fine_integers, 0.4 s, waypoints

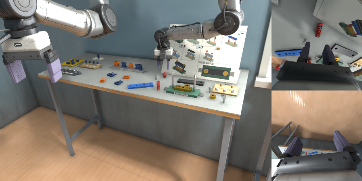R 547 -257 1118, 0 0 -100, 0 -100 0, 94. L -115 29 877, 0 0 -100, 7 100 0, 40. Base. Camera 968 80 1304, -87 -18 -47, -16 98 -8
54666,-25679,111842,31412,4,-2,9400,-11533,2851,87683,-1067,-31375,35,3989,0,0,0

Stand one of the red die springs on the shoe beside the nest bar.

54662,-25681,111841,31412,5,-3,9400,-11762,2991,82725,-1204,-31374,27,3608,15,3,1
